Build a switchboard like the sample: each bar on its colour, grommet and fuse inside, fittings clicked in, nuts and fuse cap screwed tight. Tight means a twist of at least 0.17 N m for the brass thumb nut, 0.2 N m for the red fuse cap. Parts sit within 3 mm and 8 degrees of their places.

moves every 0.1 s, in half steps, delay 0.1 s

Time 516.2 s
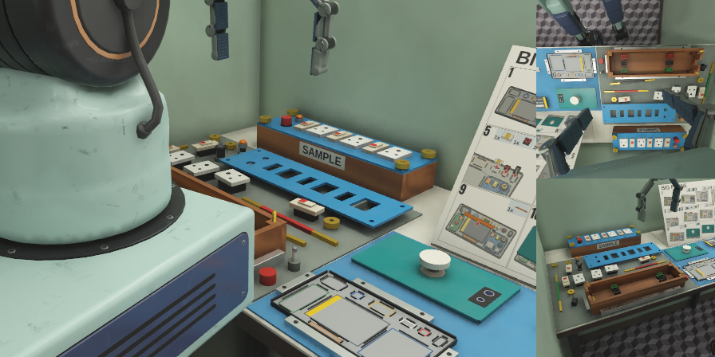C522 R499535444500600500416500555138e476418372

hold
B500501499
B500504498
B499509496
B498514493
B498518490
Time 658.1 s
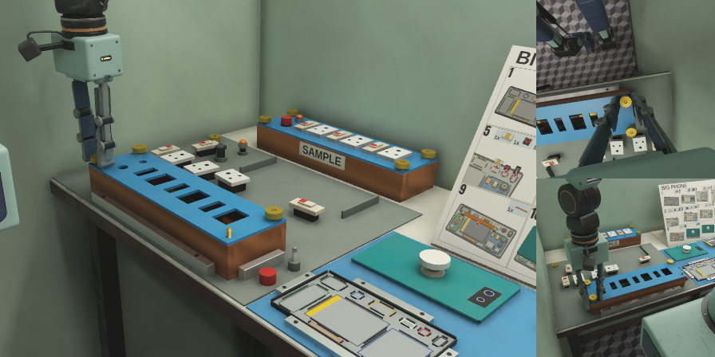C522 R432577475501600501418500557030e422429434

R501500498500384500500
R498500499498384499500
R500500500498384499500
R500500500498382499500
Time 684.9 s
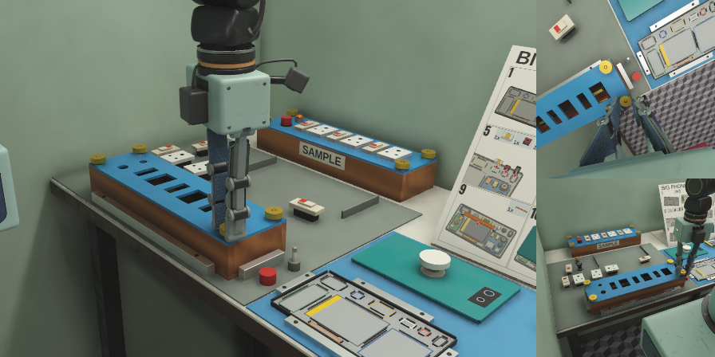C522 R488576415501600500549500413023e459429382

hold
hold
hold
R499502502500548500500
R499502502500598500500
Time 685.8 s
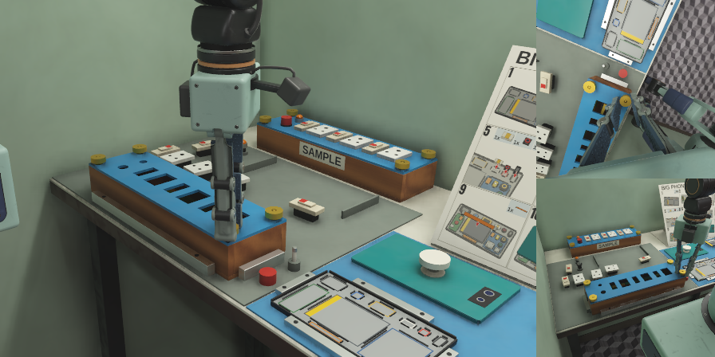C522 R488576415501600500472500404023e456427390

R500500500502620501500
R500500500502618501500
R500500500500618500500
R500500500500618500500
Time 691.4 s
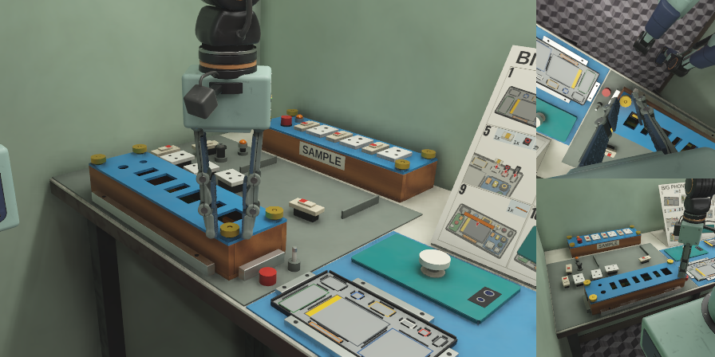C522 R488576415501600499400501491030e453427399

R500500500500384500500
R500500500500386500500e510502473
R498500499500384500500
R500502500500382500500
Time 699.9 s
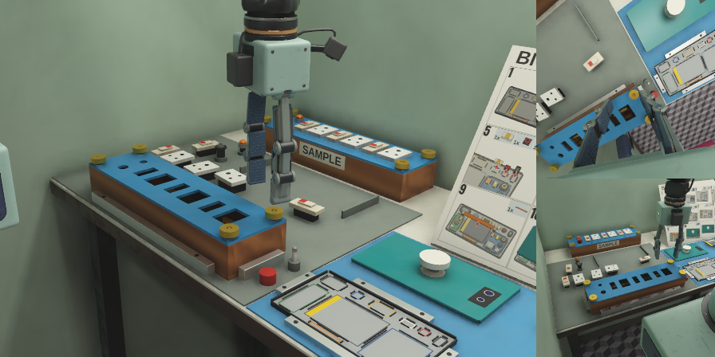C522 R502569435501600500548499412062e435442446

R558526591503458500500
R542542565503470500500
R526550539501482498500
R512542518501492498500
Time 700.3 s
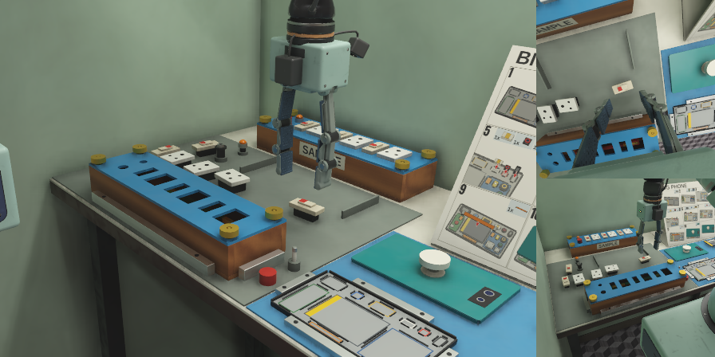C522 R514575454500600499572500431062e443453452

R504526505
R501512498
hold
R498502499
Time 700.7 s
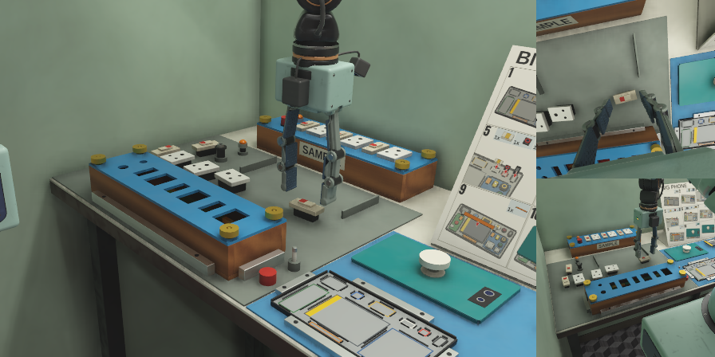C522 R515581456501600500575499433062e446457454

hold
hold
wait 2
R499510502500498500500
R499518502
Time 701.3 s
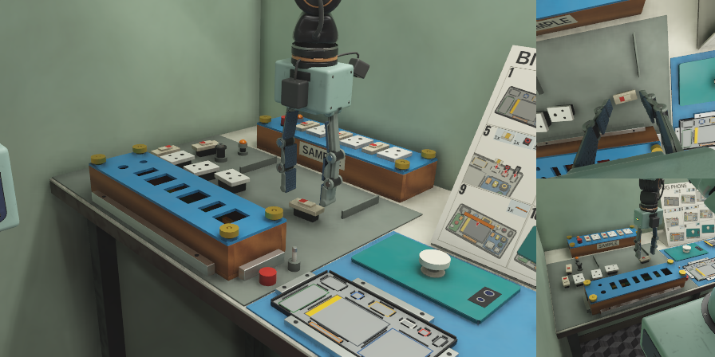C522 R515582456501600500574499433062e446457454

R500522500
R500520500
R500512500
hold
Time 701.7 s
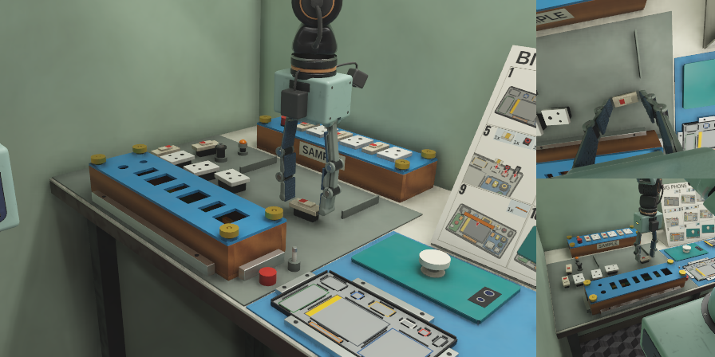C522 R515586456501600500575499434062e447460455

R500500500
R500500500500500500482
hold
hold
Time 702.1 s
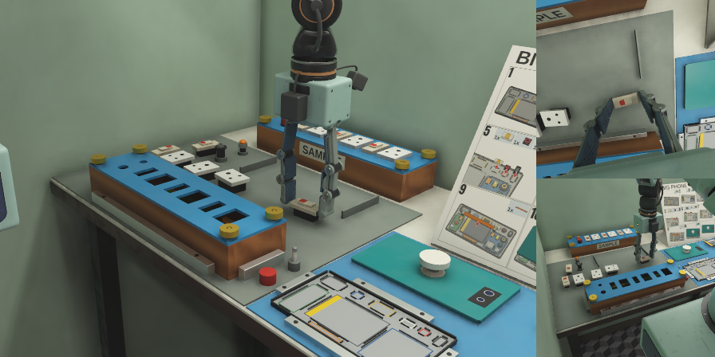C522 R515586456501600500575499434055e447460455

hold
hold
hold
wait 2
R500486500
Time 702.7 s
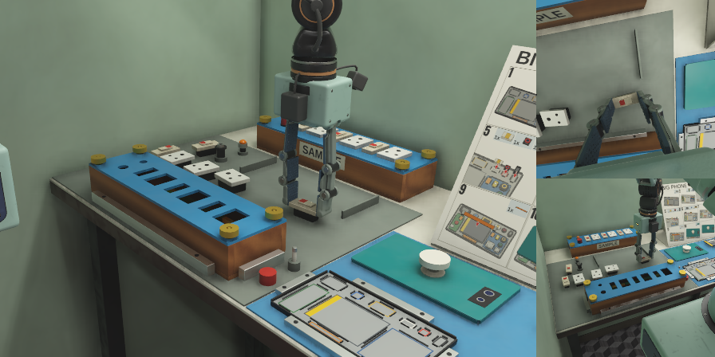C522 R515586456501600500575499434051e448460455

R497470498500496500500
R483450490502478501500
R467438481502458501500
R446440469500432503500
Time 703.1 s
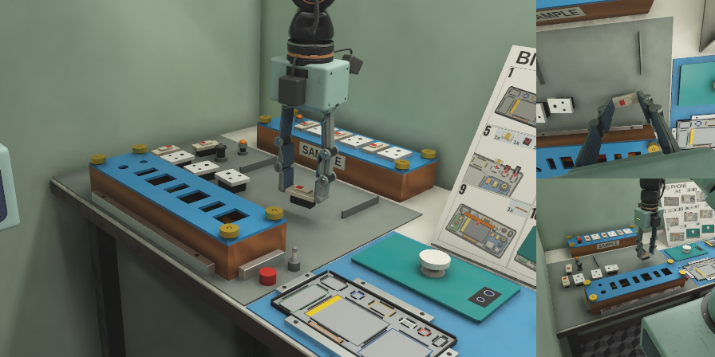C522 R513579455501600501582500443051e445455453

R428456460501412506500
R421468456501402506500
R421476453501402506500
R421482456503402507500
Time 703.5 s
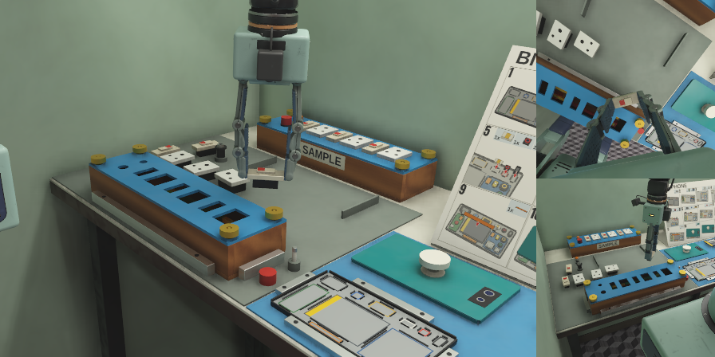C522 R497569446498600501600502505051e439438440

R424488458504406505500
R441502465504424505500
R456514476502446504500
R478518486500472503500
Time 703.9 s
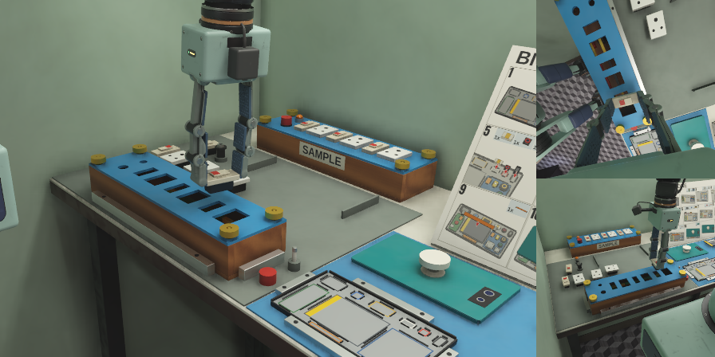C522 R483568438494600501578504563051e435428426

R493516495
R498512499
R500508503500500500500
hold
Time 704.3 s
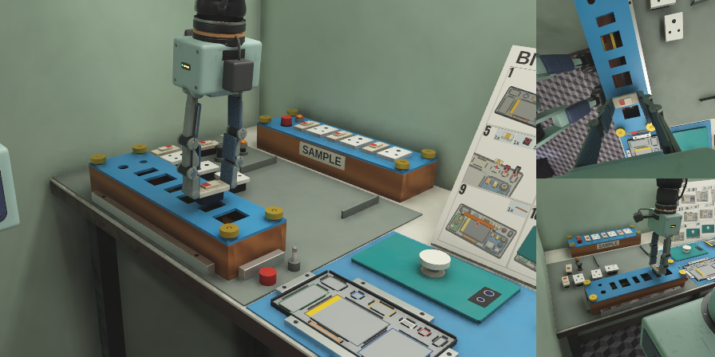C522 R481571437493600501573504568051e437428426

hold
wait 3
R502504497
R503508495
R506508495500502500500
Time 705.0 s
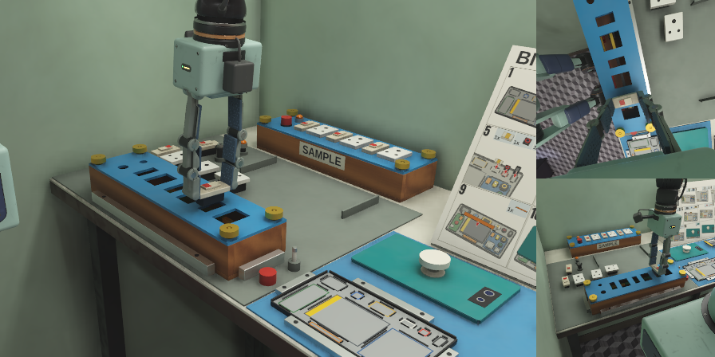C522 R481572437494600501573504568051e438429427

R507504497
R502504501500500493500
R496506502499500487500
R497504500500500490500
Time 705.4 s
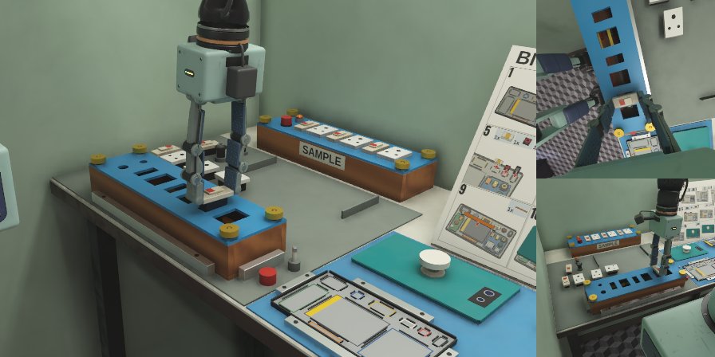C522 R482573436495600501573503568051e438429427

hold
hold
R501512498
R500522497
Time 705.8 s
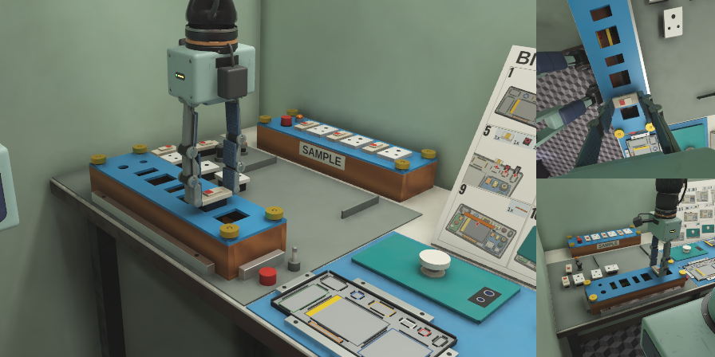C522 R481574436499600501574500568051e437429427

R500526497
R500526497
R501520498
hold
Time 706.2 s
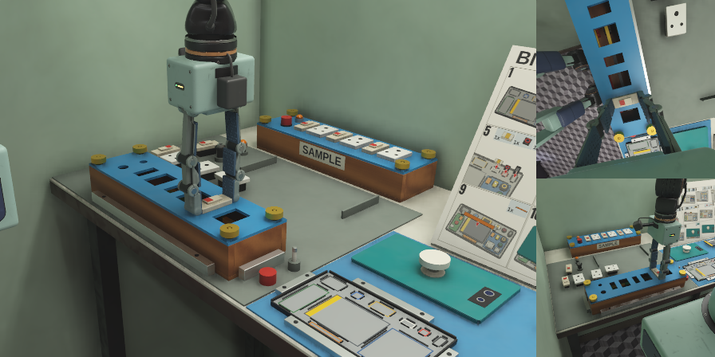C522 R481577436500600501574499568051e439430428

R501510498
R501504498
R501498498e493500507
R501494498e491500506
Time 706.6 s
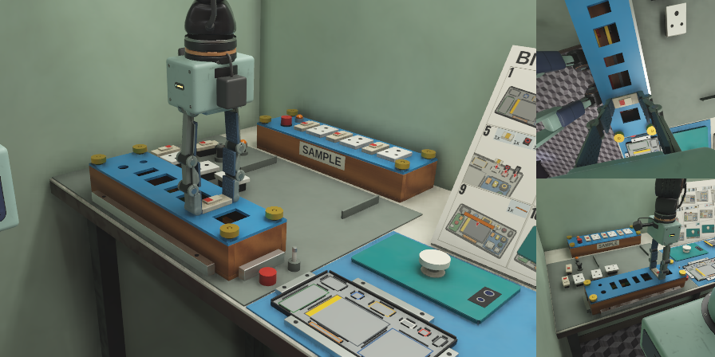C522 R481577436500600501574499568051e439430428

Re494498501
hold
hold
R500496500500500500510
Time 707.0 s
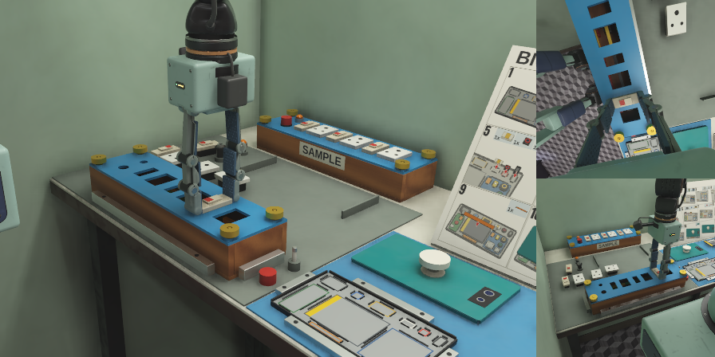C522 R481576436500600501574500568051e438430429

R500496500500500500506
hold
hold
hold
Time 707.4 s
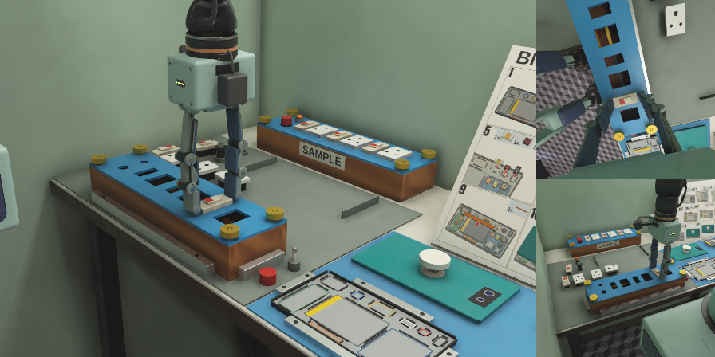C522 R482576436500600501574500568057e438430428

hold
R499488502
R498476506
R494476533500502500500
R489486563500504500505
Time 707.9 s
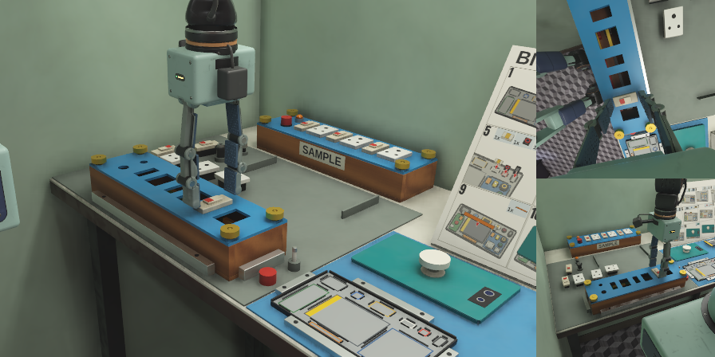C522 R481573437500600501574500568057e435429427

R483496596498506499500
R481504616498506499500
R478506627500506500500
R478508630502506501500
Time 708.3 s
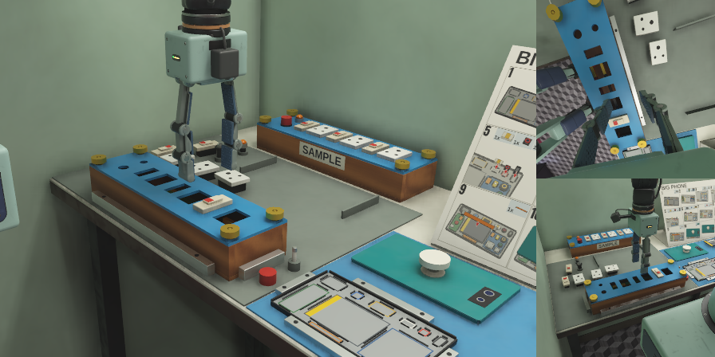C522 R478572456500600500576500565062e428432436

R478510627503506500500
R478516620501506498500
R483528596501506498500
R488540568
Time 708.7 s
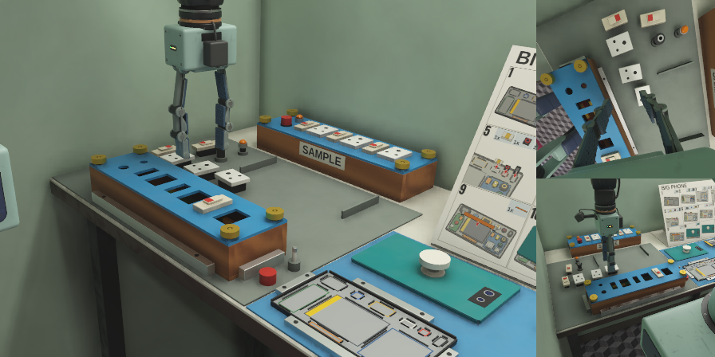C522 R473574483500600500579500561062e422441449

R497538535
R500526510
R501514498
hold
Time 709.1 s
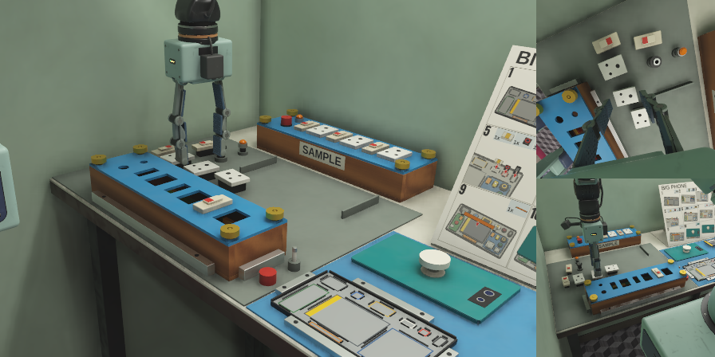C522 R472581493501600500580500560062e422449456

hold
R500500500
hold
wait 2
R502508501502502501500
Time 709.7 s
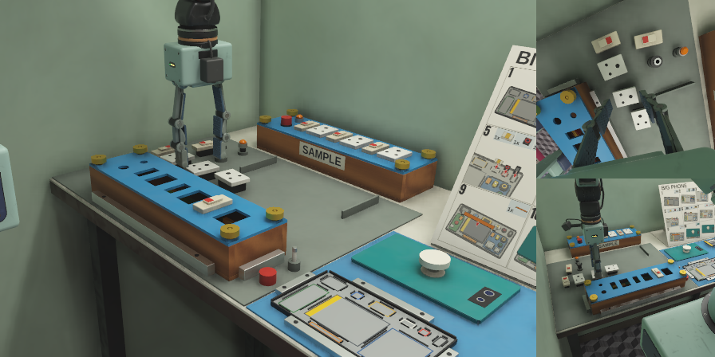C522 R472582493501600500580499560062e423449456

R500516503
R500518503
R500516500
R500510500
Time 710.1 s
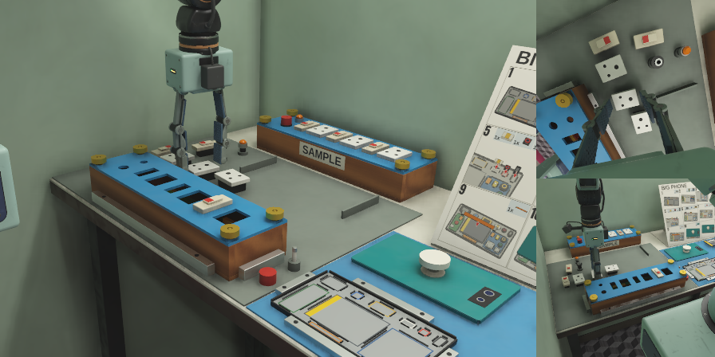C522 R472585493500600501580499559062e424450457

R500504500
hold
R500500500500502500482
hold
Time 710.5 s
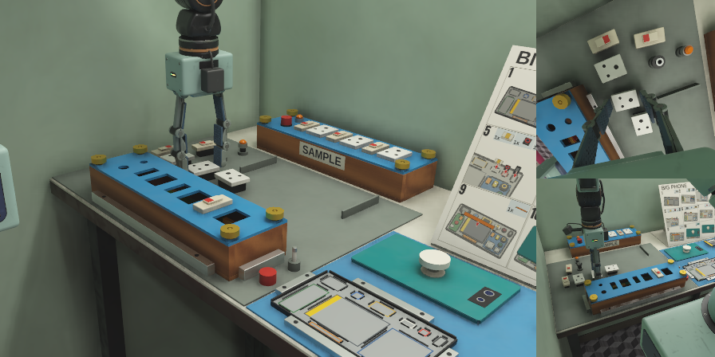C522 R472586493500600501580499559062e424451457

hold
hold
hold
hold
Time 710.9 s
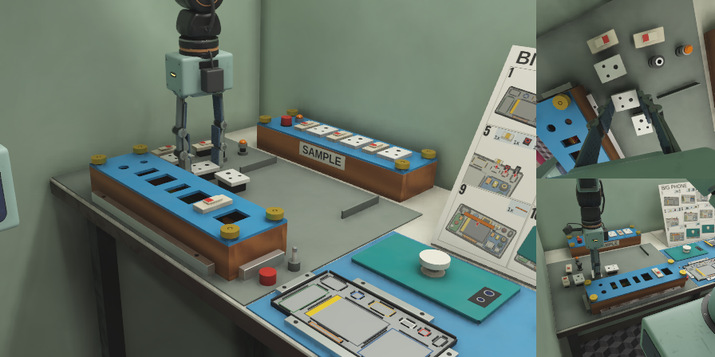C522 R472586493500600501581499559051e424451457

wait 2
R500486500
R500468497
R494442484499498502500
R488426465500496503500
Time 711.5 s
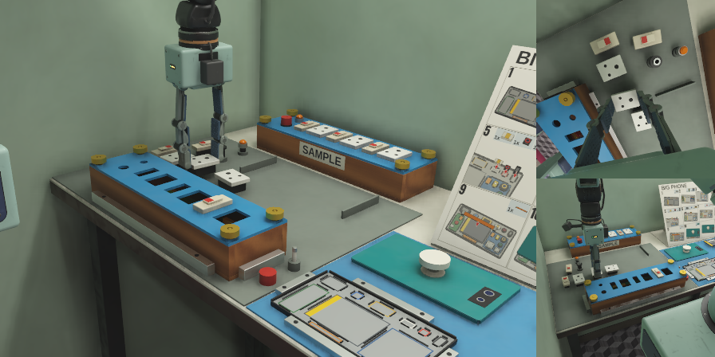C522 R472581492500600501581499559051e423449456

R476428434499494504500
R468442408498490506500
R464464393498490506500
R465482391498490506500
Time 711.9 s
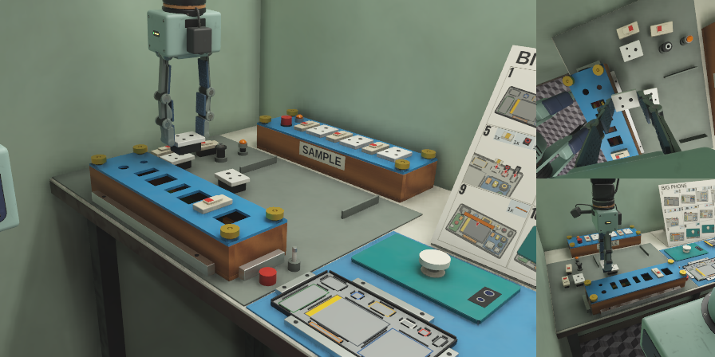C522 R466567477497600502577501563051e420435442

R470504412498492506500
R478522438498494506500
R488526469
R498522489
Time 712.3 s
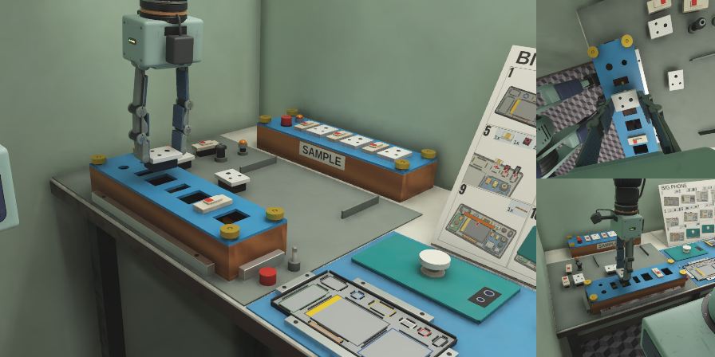C522 R460569460493600501574504567051e421427431

R498512499
R500506500
R500502500
hold
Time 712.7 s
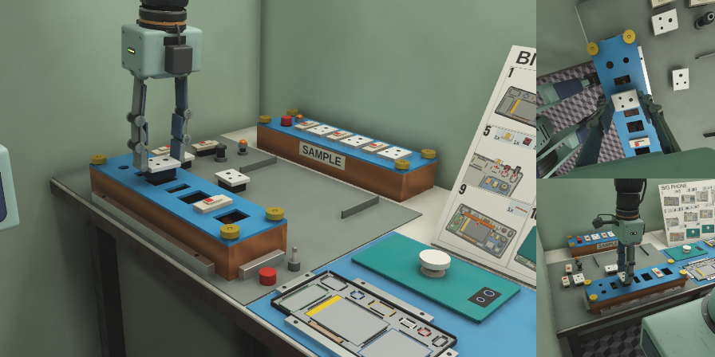C522 R460571459493600501574505567051e422429433

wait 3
R500504500501498498500
R502508501
R504508501
R506504502501500498500
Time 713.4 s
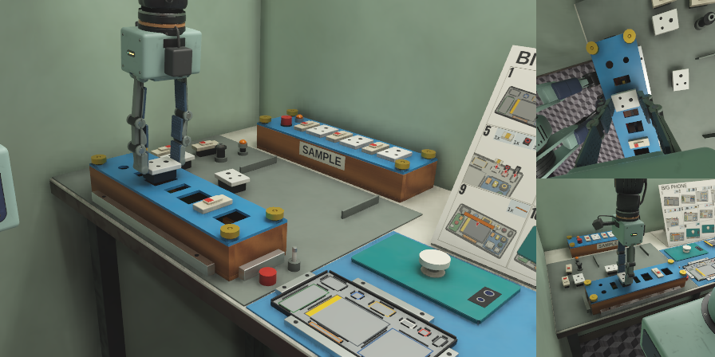C522 R460572459494600501573504568051e423429433

R500504500500500493500
R497506500499500487500
R497504500500500490500
hold
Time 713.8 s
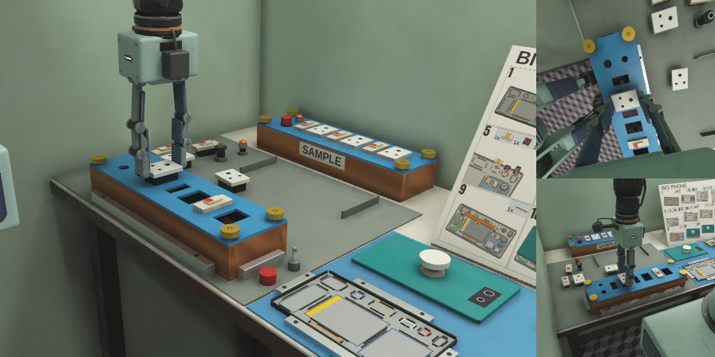C522 R460573459499600501573500568051e421429434

hold
hold
R500514500
R500526500
